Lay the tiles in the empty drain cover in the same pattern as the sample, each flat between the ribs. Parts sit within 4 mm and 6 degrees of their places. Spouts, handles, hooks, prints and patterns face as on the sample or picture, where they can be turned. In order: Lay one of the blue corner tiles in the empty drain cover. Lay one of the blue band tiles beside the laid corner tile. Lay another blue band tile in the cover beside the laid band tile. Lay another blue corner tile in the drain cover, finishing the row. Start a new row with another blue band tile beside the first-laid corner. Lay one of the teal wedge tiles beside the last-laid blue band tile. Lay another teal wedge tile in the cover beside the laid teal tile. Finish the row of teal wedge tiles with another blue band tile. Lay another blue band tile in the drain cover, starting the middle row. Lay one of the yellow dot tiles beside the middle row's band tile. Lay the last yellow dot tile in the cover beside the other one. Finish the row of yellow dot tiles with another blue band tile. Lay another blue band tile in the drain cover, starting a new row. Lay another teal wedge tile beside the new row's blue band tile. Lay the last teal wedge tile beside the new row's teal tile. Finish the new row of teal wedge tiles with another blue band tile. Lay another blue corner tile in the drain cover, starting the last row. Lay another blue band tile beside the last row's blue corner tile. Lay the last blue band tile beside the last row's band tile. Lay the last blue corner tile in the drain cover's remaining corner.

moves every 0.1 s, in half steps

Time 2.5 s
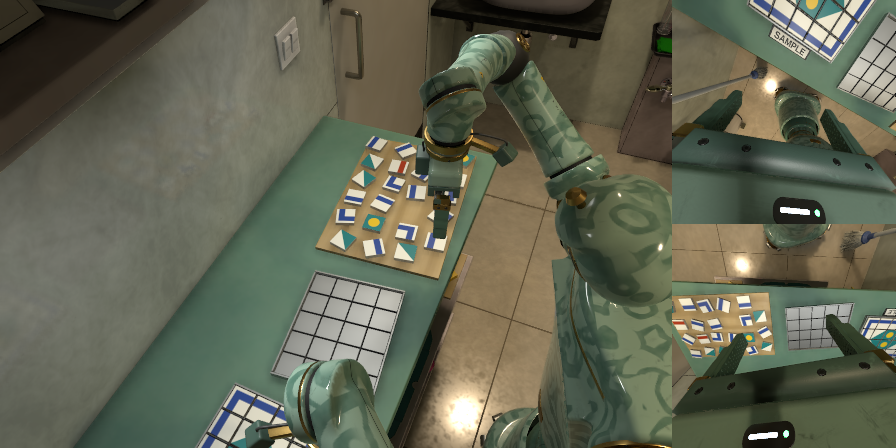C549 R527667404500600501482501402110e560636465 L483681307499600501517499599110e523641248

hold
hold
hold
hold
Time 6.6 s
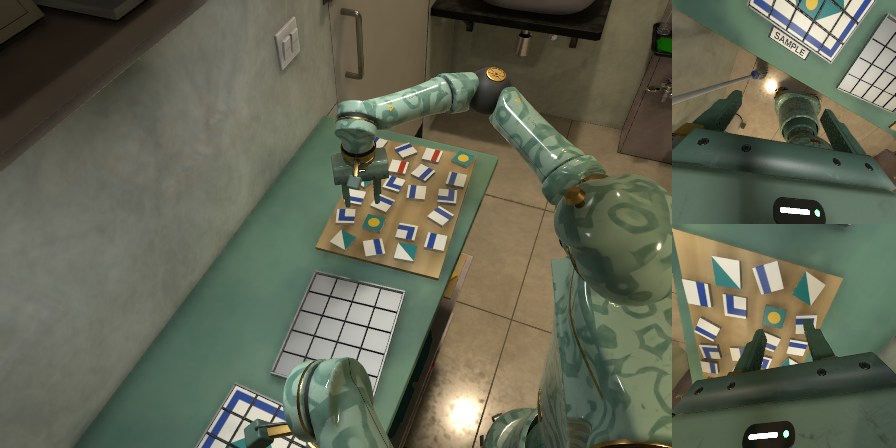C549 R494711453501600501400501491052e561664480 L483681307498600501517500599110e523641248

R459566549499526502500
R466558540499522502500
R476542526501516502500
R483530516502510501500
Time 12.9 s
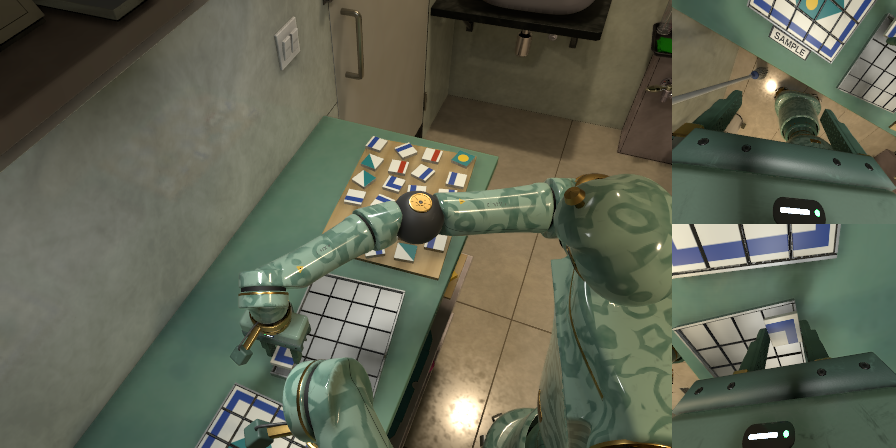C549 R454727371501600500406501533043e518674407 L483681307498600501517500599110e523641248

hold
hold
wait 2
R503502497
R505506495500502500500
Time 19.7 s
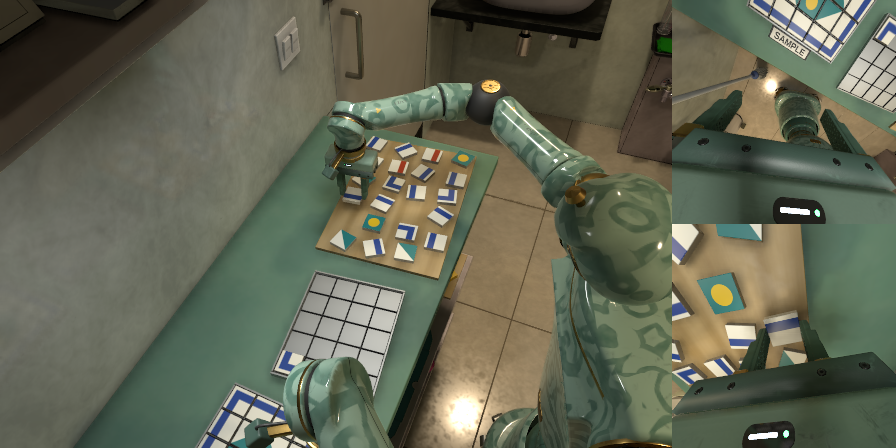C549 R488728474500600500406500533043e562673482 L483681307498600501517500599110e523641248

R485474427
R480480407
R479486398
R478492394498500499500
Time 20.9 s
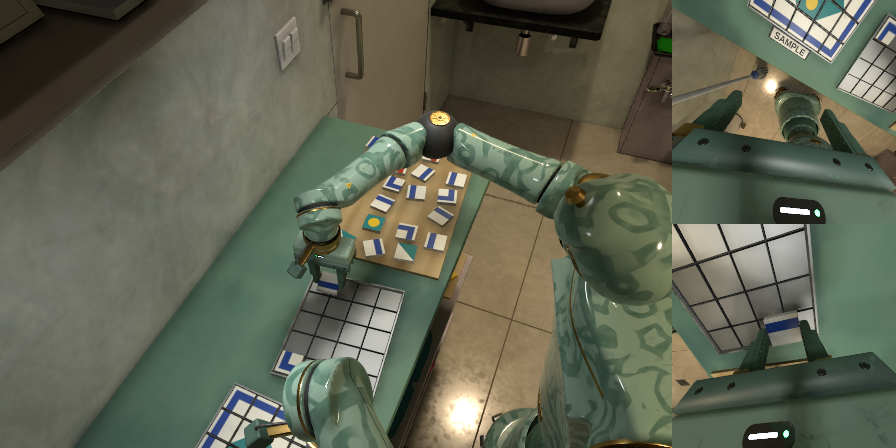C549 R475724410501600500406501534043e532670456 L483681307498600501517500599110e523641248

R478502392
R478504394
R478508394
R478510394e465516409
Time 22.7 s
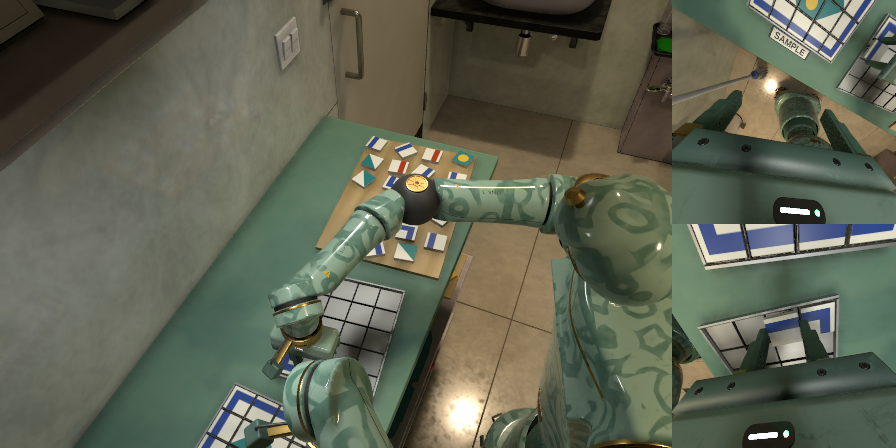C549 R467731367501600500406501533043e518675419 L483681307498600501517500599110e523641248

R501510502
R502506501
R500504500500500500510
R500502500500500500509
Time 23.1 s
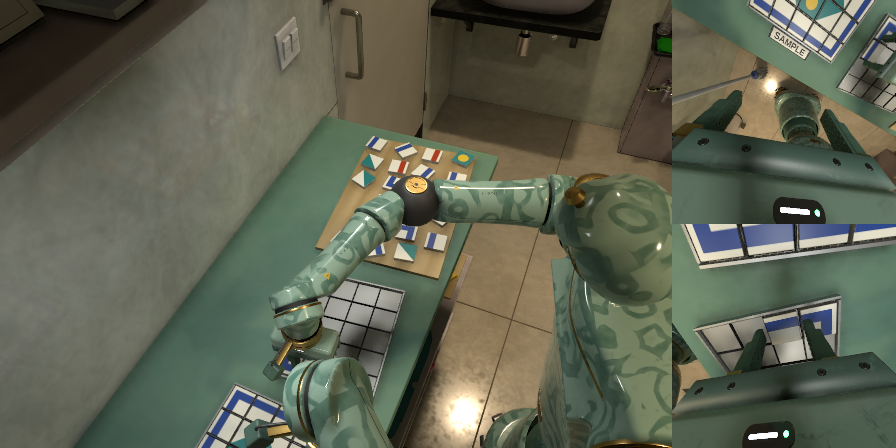C549 R467733367501600500406501533053e518676419 L483681307498600501517500599110e523641248

hold
hold
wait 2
R502490501500502500500
R505480505
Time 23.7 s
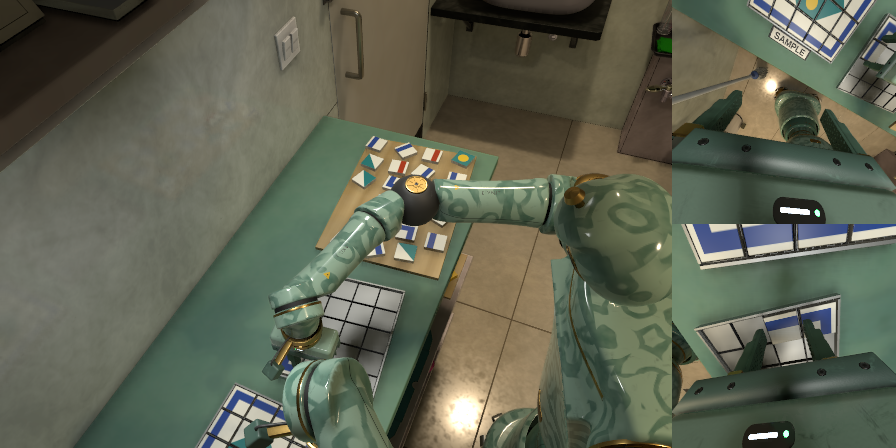C549 R467731367501600500406501534052e518676419 L483681307498600501517500599110e523641248

R516474523500508500500
R527472545500518500500
R540474572500528500500
R550476589500534500500
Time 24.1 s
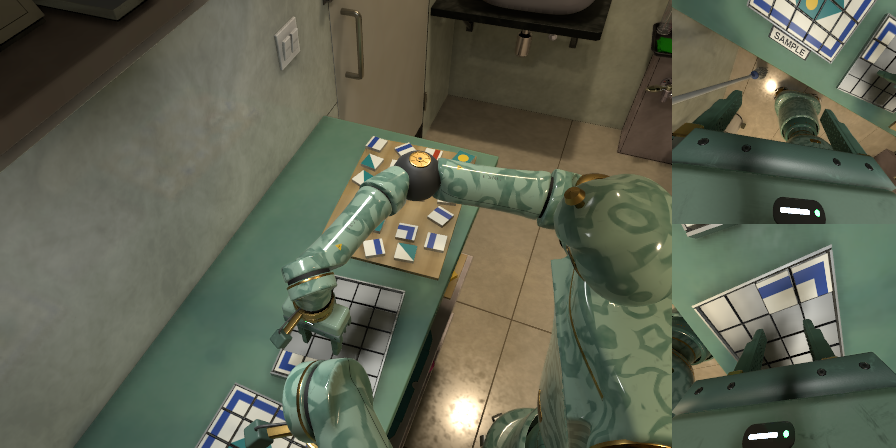C549 R473726379500600500412500548052e520673431 L483681307499600501517500599110e523641248

R556482597501536498500e541498607
R556488597501536498500e545506600
R556492597501536498500
R554496596501536498500
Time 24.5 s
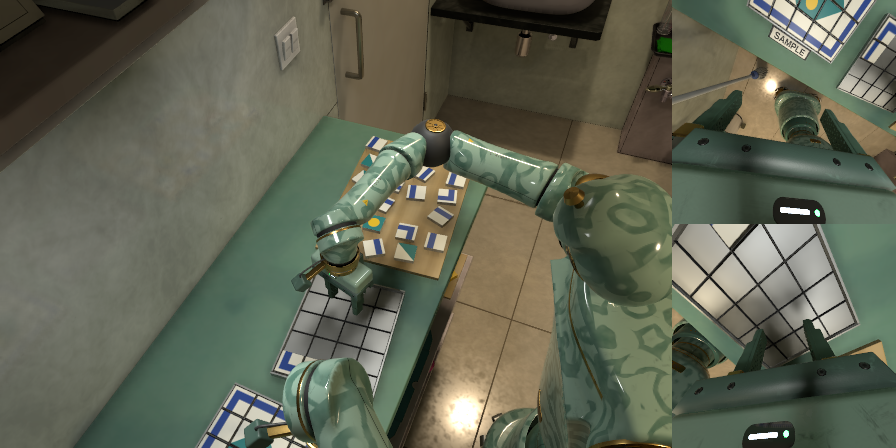C549 R485724400500600500428500569052e530673454 L483681307499600501517500599110e523641248

R555498599501538498500
R556498597501538498500
R555498594501536498500
R554498596501536498500
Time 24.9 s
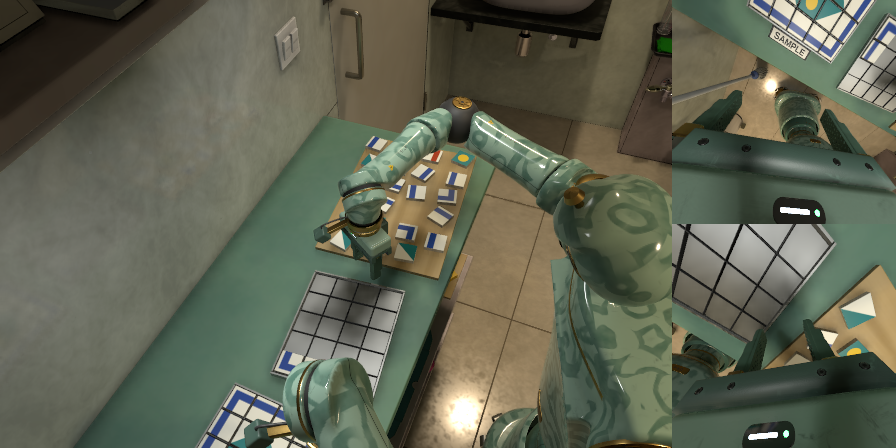C549 R495723418500600500447500585052e545674471 L483681307498600501517500599110e523641248

R555498599501536498500
R555498599501536498500
R554498596502536501500
R554498596502536501500
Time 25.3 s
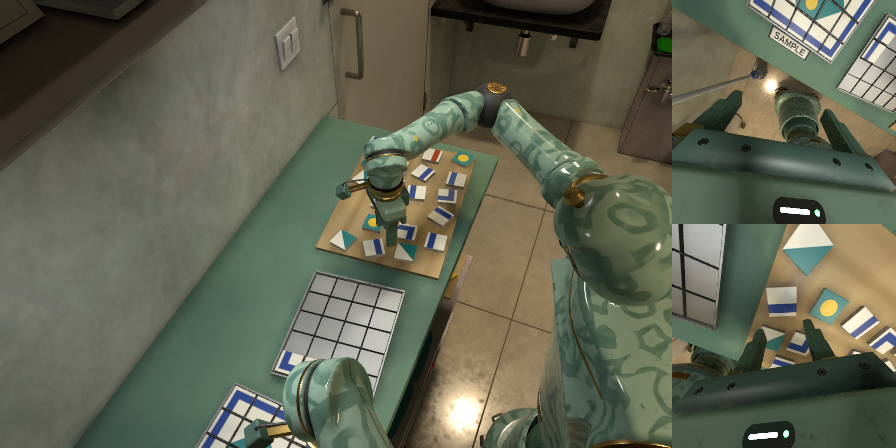C549 R507723442499600500475500597052e564676483 L483681307499600501517500599110e523641248

R556500597501538498500
R555504599501538498500
R554508596501536498500
R553512594502534499500
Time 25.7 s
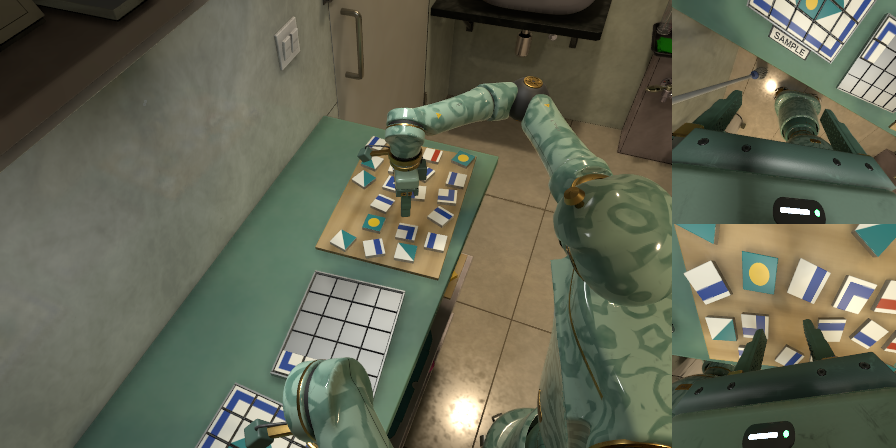C549 R519724463500600499502501600052e584678489 L483681307498600501517500599110e523641248

R546512581502530501500
R539514569500526500500
R529512552501520498500
R519510535502512499500
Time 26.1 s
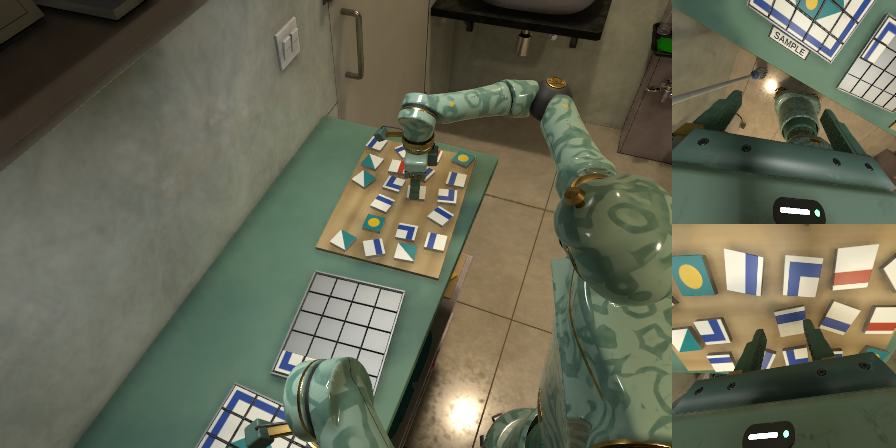C549 R525727476500600499519501598052e597680490 L483681307498600501517500599110e523641248

R510506517502506501500
hold
R502500501
hold
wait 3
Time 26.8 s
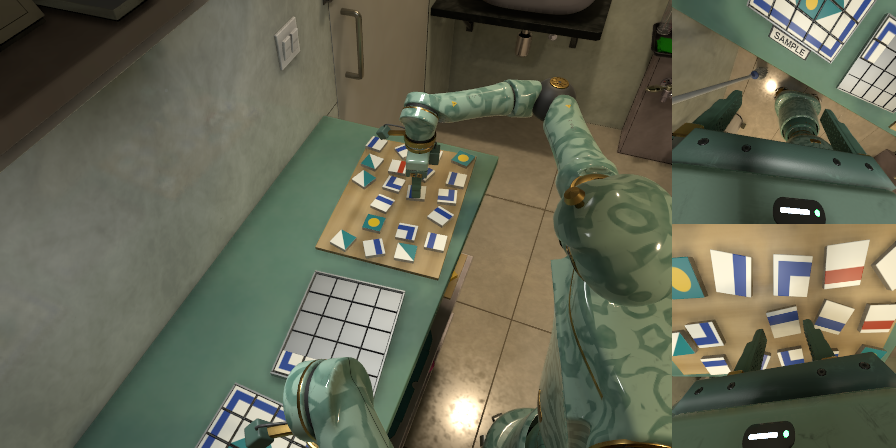C549 R527728479500600500522500598052e599680490 L483681307498600501517500599110e523641248

R500510500
R499518502
R499520502
R500516500
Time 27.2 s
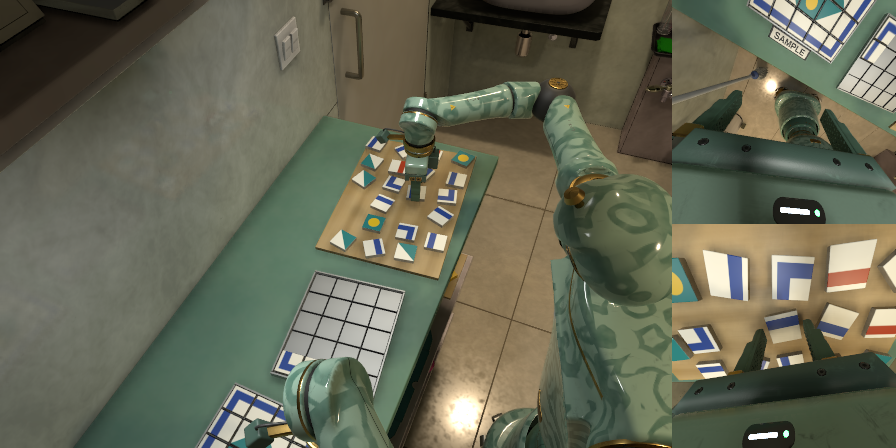C549 R526732479500600500522500598052e598681490 L483681307498600501517500599110e523641248

R500512500
R500506500
hold
hold
R502500499500500500487
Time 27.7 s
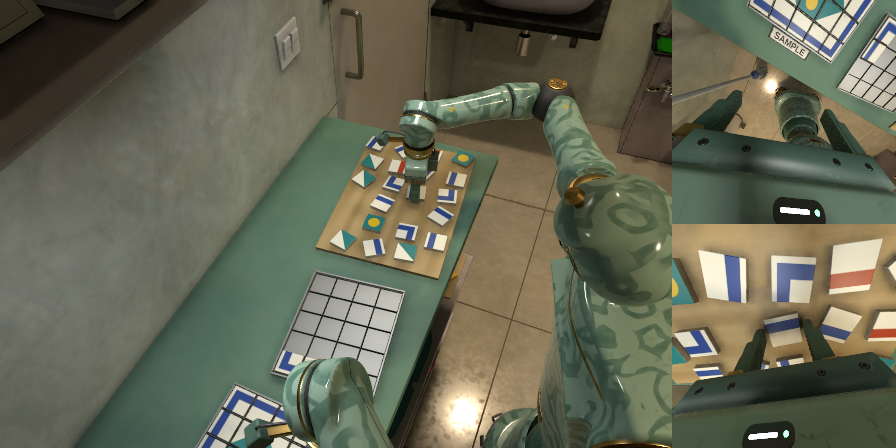C549 R526733479500600500521500598052e598681490 L483681307498600501517500599110e523641248

hold
hold
hold
R500498500500500500496
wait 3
R502486501
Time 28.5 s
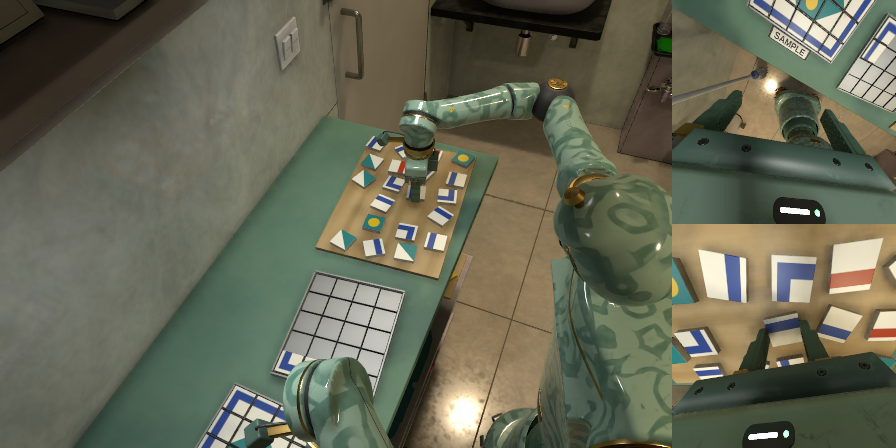C549 R526733479500600500521500598043e598681490 L483681307498600501517500599110e523641248

R499474496
R492470477500492500500
R481470455500484500500
R471474434500476500500
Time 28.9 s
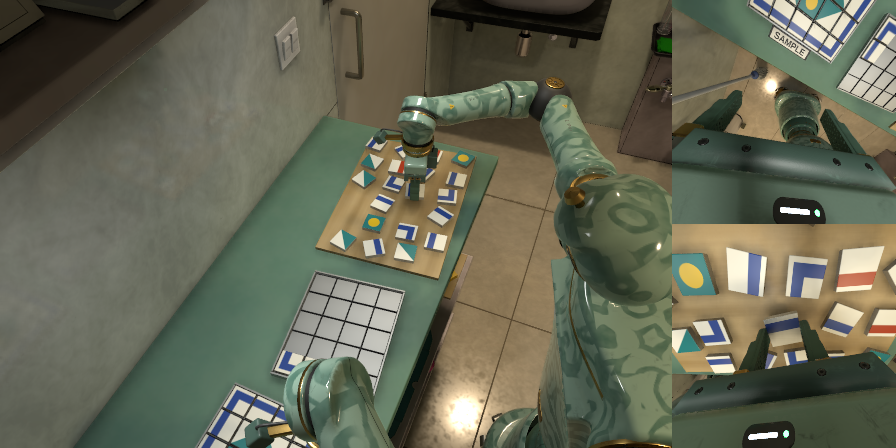C549 R525728476500600500517500598043e595680490 L483681307498600501517500599110e523641248

R464480415498470499500
R459486403498464499500e429486495
R458492399499464502500
R456496396499464502500
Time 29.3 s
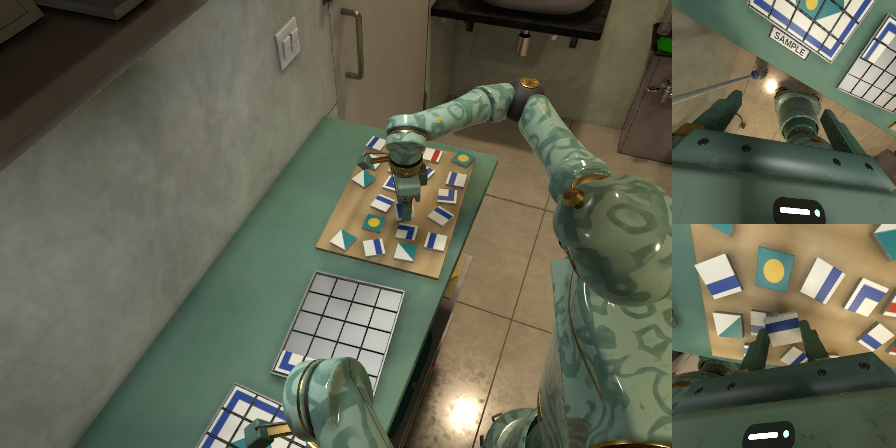C549 R517724457500600500494500600043e580677489 L483681307498600500517500599110e523641248

R456498396498464499500
R458498399498464499500
R458498399498464501500
R458498399499462502500
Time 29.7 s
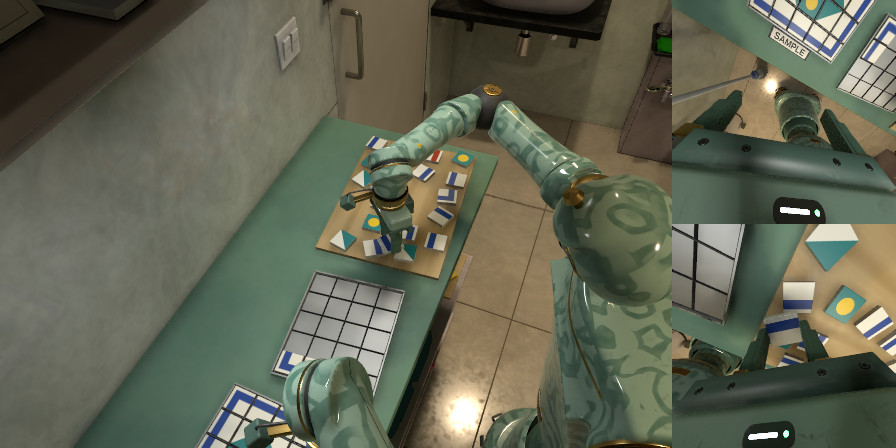C549 R507724431500600500464500593043e560676481 L483681307498600500517500599110e523641248

R457498401500464500500
R456500398498464499500
R456500396498464501500
R456498398499464502500
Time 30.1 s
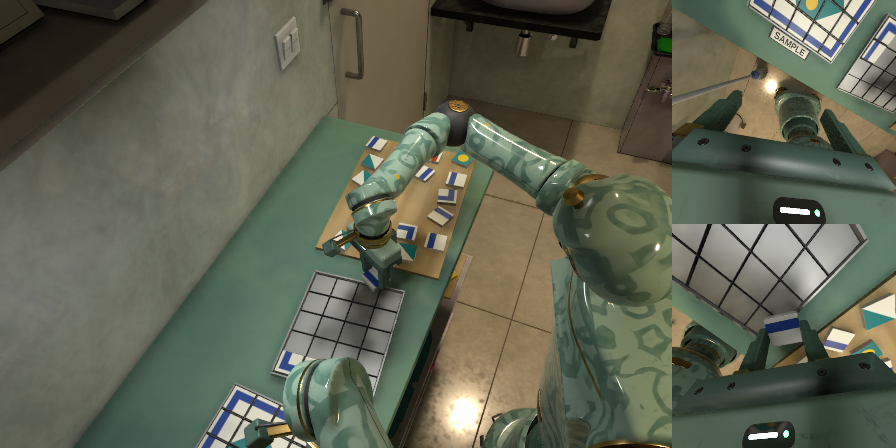C549 R498724409501600500439500580043e541675468 L483681307498600500517500599110e523641248

R457498401499464502500
R457502401499464502500
R456504398498462501500
R454508398498462501500
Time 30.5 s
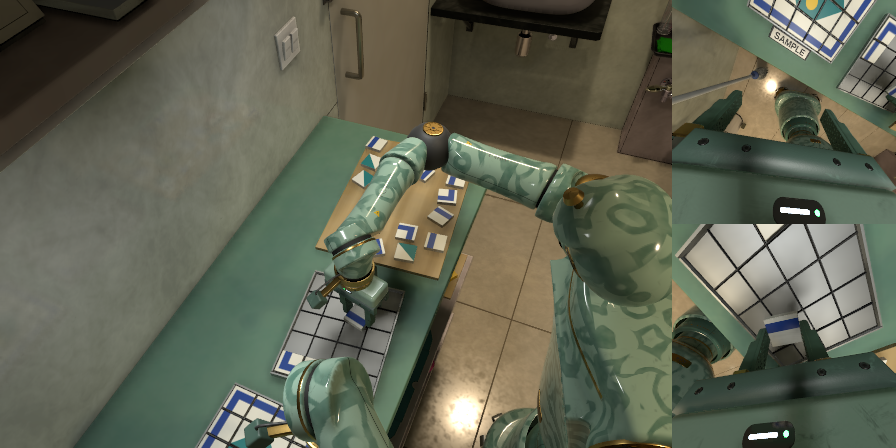C549 R490724390501600501422500563043e527673449 L483681307498600500517500599110e523641248

R455510400499464502500
R462512414499470502500
R469514427499474502500
R477514448499480502500
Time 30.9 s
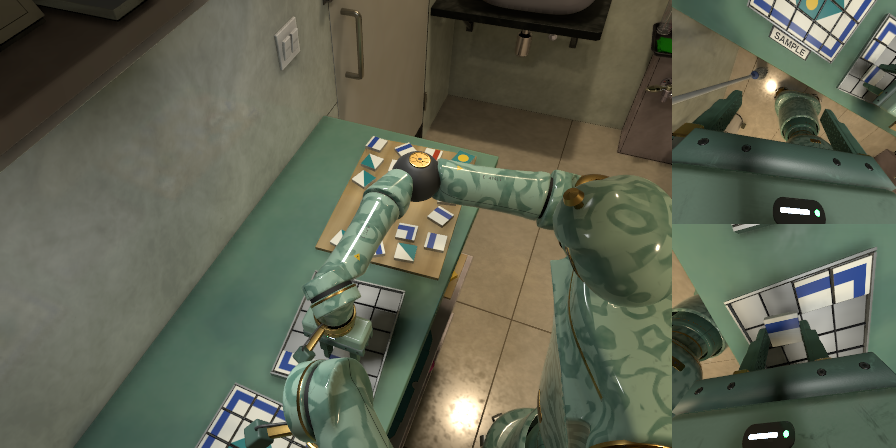C549 R481727367501600501408501539043e519673429 L483681307498600501517500599110e523641248

R484510468499488502500
R492506485498494501500
R497502495
R498500499
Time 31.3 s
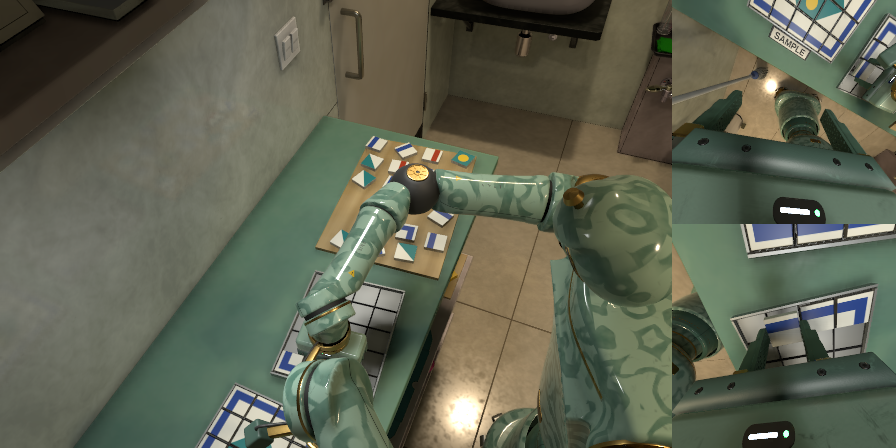C549 R479729363500600500406500533043e518674424 L483681307498600501517500599110e523641248

hold
hold
hold
hold
R502504501
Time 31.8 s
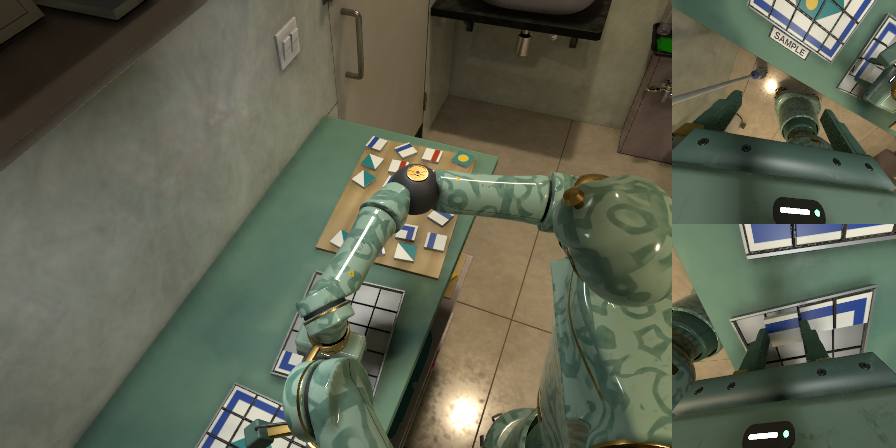C549 R478729363500600500406500533043e518674424 L483681307498600501517500599110e523641248

R502512501502498501500
R502514501
R502510501
R502506501
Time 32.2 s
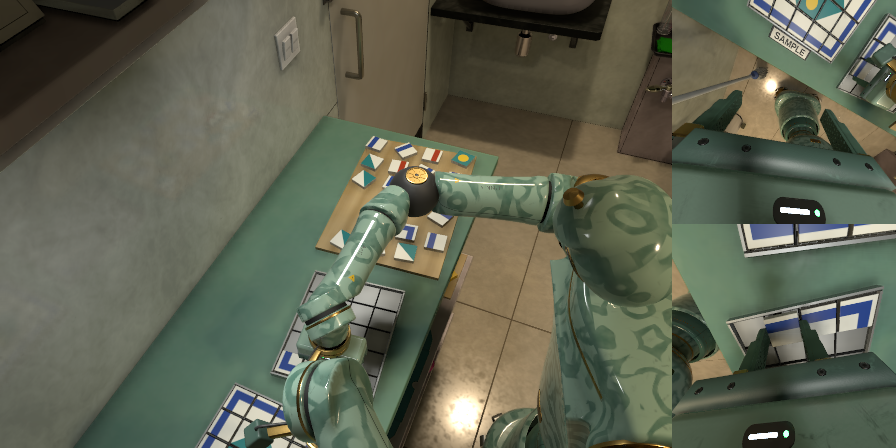C549 R478732363500600501405500533043e518675424 L483681307498600501517500599110e523641248

R502504501500500500510
R500502500500500500509
hold
R502500501
hold
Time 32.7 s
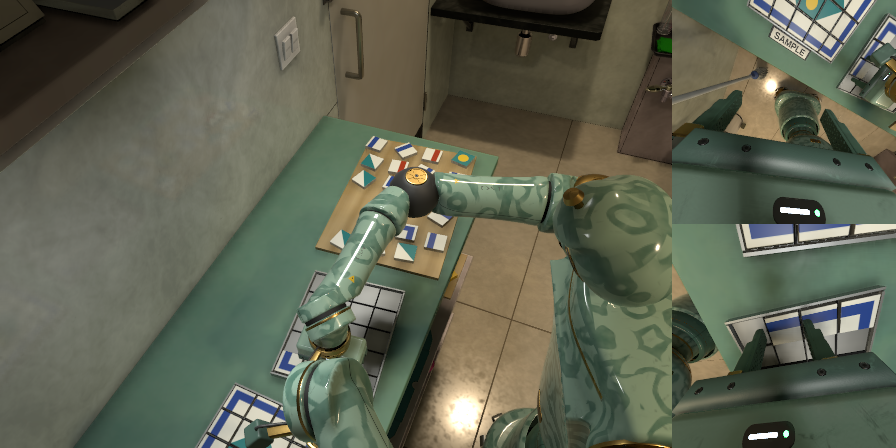C549 R478733363500600501405500533052e518676424 L483681307498600501517500599110e523641248

hold
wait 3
R502490501
R505480505
R516474523
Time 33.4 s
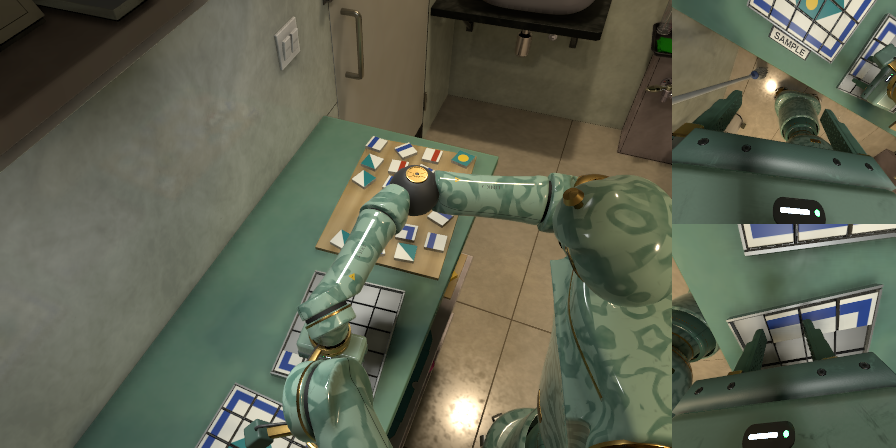C549 R479731363500600501405500533052e518675425 L483681307498600501517500599110e523641248

R529472545
R543472570500498500500
R554478588e535494597
R560482596499498498500
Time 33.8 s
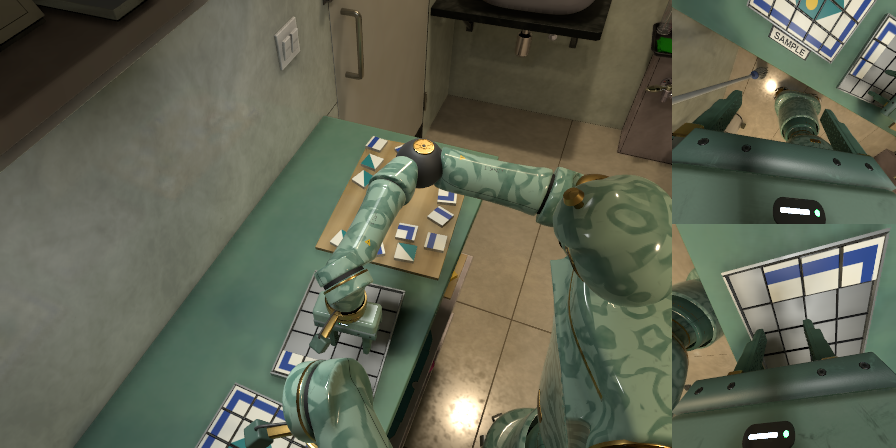C549 R487725378499600500405499532052e523672441 L483681307498600501517500599110e523641248

R560488596499496498500
R561492594501496498500
R562496596
R562498596501498498500
